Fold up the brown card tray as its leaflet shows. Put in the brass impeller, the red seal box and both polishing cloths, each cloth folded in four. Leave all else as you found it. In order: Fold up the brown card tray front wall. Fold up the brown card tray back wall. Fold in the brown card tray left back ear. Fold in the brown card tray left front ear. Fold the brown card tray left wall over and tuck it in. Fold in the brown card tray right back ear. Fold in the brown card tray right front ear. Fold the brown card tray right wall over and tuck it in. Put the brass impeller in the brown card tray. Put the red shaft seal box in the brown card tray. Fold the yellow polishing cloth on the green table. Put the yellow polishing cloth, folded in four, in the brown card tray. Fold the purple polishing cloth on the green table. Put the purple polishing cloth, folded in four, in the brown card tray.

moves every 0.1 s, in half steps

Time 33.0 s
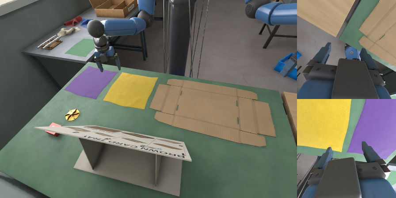C550 R433623413500600500400500495094e488580469 L646608364500600500400500495094e623567439

hold
B502502498
B506507492
B512514484
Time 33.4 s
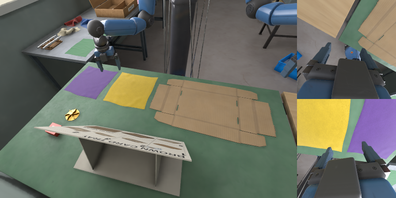C550 R433623414500600500400500497094e489580469 L645608362500600500400500497094e624567437

B519521476
B525527470
B529531464
B532535460
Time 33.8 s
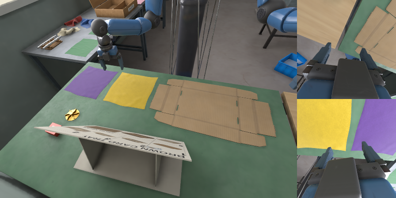C550 R438623415500600500400500507094e497580465 L644608342500600500400500507094e629567422

B535537457
B536538456
B535537456
B533535457
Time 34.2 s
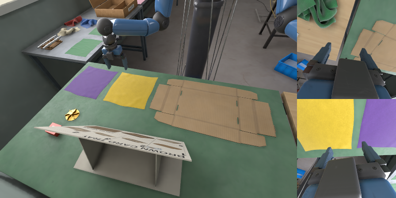C550 R444623416500600500402500520094e510580458 L638608316500600500402500520094e634567397

B531533460
B528529465
B523524472
B517519478
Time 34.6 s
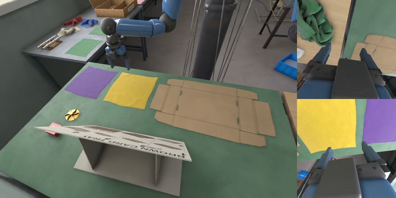C550 R448623416500600500405500530094e518580451 L631609297500600500405500530094e635567377

L498496504 B511513485
hold
hold
hold
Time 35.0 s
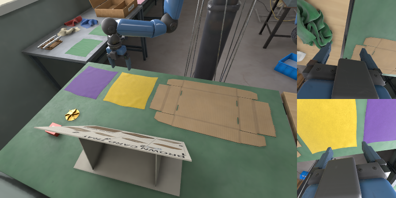C550 R449623416500600500405500531094e520580449 L630608294500600500405500531094e635567372

hold
hold
hold
hold
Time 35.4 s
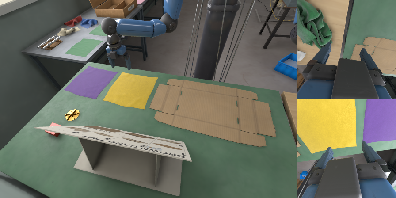C550 R449623416500600500405500531094e520580449 L630608294500600500405500532094e635567373

hold
hold
hold
R517502496500494500500 L492502510
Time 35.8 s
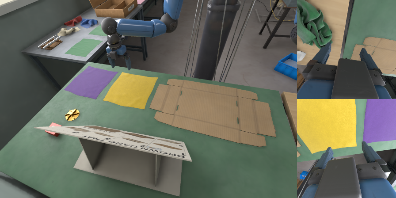C550 R449623417500600500405500531094e520580449 L630608295500600500405500531094e635567372

R534502489500486500500 L485508517
R552504484500478500500 L476514526
R564504481498472501500 L471516532
R573506480498468501500 L465518538
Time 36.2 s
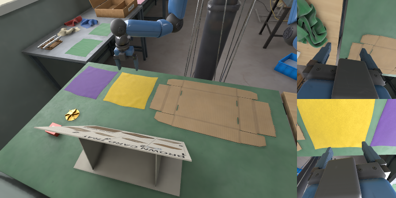C550 R461624413499600500401499513094e528581452 L624611300500600500405500532094e634570377

R579506478498466501500 L461518543
R582508476500466500500 L460520544
R583508473500464500500 L461520543
R583508473500464500500 L460520541
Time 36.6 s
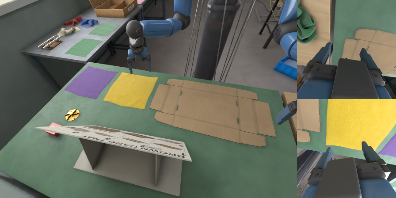C550 R479626407499600500401499486094e538582458 L615616310500600500405500531094e631574386

R584508475498464501500 L459520542
R584508475497464499500 L460520544
R582508476499466498500 L461520543
R582508476500466500500 L461520543
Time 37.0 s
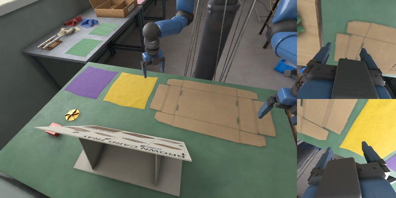C550 R498628402498600499408498461094e544581467 L606620319500600500405500531094e630576393

R583506473498464501500 L461520543
R583508473497464499500 L459520542
R583508473499464498500 L459520542
R584508475500464500500 L461520543
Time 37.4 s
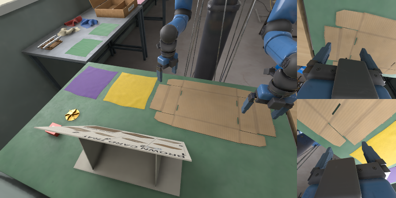C550 R516629397498600498423497437094e542580473 L597625329500600500405500531094e629578400

R584508475500466500500 L460518541
R583508473499466498500 L461520543
R585506472497464499500 L461520543
R585506472497464499500 L461520543
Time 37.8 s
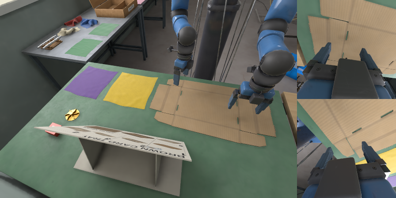C550 R535631391498600496442496418094e537580473 L588629338500600500405500531094e629580406

R583508473500466500500 L460520541
R577508475500468500500 L464518539
R569506477499470498500 L469516536
R555504482499476498500 L475514527
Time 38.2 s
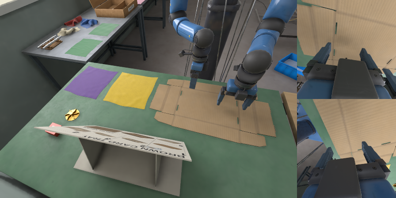C550 R551633387498600496463495407094e534581468 L581633346500600500405500531094e629580409

R540502485500484500500 L480510521
R523502492500492500500
L498500504
hold
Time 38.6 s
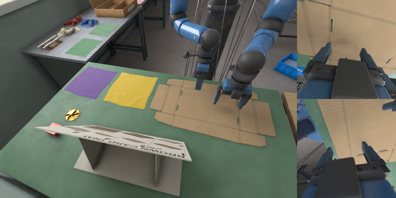C550 R555633385498600496468495405094e534581464 L579634348500600500405500531094e629580410

hold
R498510504 L497510499
R496524505501500497500 L494522499
R497528507 L493526500
